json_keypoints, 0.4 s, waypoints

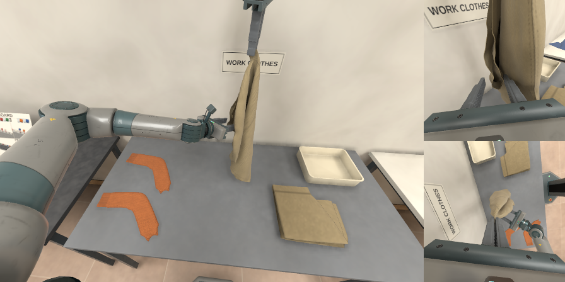R 727 -61 1489, 14 0 -99, -92 37 -13, 3. L 743 -15 1174, 73 -54 -42, -59 -81 0, 53. Base. Head 6 45. Camera 139 9 1658, 70 7 -71, 10 -100 0
{"right": {"points": [710.4, -61.2, 1607.4, 737.7, -65.6, 1490.0, 716.4, -57.0, 1487.0]}, "left": {"points": [655.4, 48.7, 1224.5, 721.9, -45.1, 1174.2, 765.1, 14.1, 1174.2]}, "base": [0.0, 0.0, 0.000], "head": [0.099, 0.780]}

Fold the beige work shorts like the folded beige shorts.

{"right": {"points": [710.2, -61.2, 1608.2, 738.3, -66.1, 1490.9, 715.5, -56.8, 1487.7]}, "left": {"points": [655.3, 48.5, 1224.3, 722.0, -45.2, 1174.1, 765.1, 14.1, 1174.3]}}
